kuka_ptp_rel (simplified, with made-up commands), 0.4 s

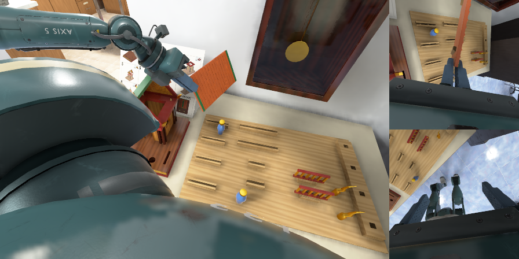R joints 126 44 -98 109 -60 97 -114, 382 -166 455, 0 0 -100, 0 -100 0, 110. L joints 64 116 -72 131 -72 38 28, 357 387 319, 58 -32 -74, 17 -85 50, 5. Torso joints 462. Base. Head 49 49. Camera 81 59 627, 44 50 -75, 75 -66 0

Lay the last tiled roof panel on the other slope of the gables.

L: GRIP(0.5)
SET_base({forward -0.7, left 0.8, turn_left 10.07})
